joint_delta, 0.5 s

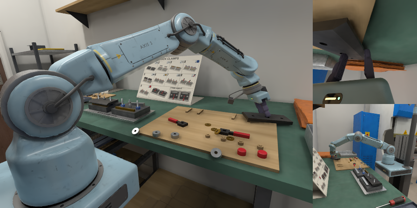R joints 12 66 -24 57 -15 55 30, 700 -333 30, 5 -41 -91, 90 41 -14, 43. Torso joints 537. Base. Camera -61 -343 267, 79 55 -28, 56 -83 -6

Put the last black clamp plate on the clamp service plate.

R485547458396425658437488 B500500500
